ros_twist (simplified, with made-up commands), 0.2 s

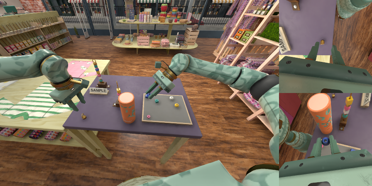R 441 -148 1125, -10 70 -70, 99 14 0, 24. L 460 198 1114, -1 0 -100, -87 49 1, 38. Base. Camera 118 -19 1472, 70 -16 -70, -23 -97 0

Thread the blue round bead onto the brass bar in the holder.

right_twist: {linear: {x: 0.138, y: 0.148, z: 0.135}, angular: {x: 0.00, y: 0.00, z: 0.00}}
right_gripper: {position: 0.019}
left_twist: {linear: {x: 0.000, y: 0.000, z: 0.000}, angular: {x: 0.00, y: 0.00, z: 0.00}}
left_gripper: {position: 0.038}
cmd_vel: {linear: {x: 0.000, y: 0.000}, angular: {z: 0.00}}
